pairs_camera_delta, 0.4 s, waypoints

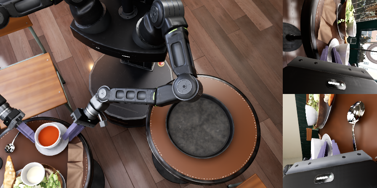R -457 192 1120, 69 70 17, -55 35 76, 17. L -317 186 1125, -68 70 21, -55 -30 -78, 16. Camera 1124, 0 -39 -92

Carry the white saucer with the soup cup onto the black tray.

R: position x=+2 y=+0 z=-1 rotation rx=-0.1 ry=+0.2 rz=-0.3 grip=-17 | L: position x=-2 y=-1 z=-1 rotation rx=-0.5 ry=+0.0 rz=+0.0 grip=-16
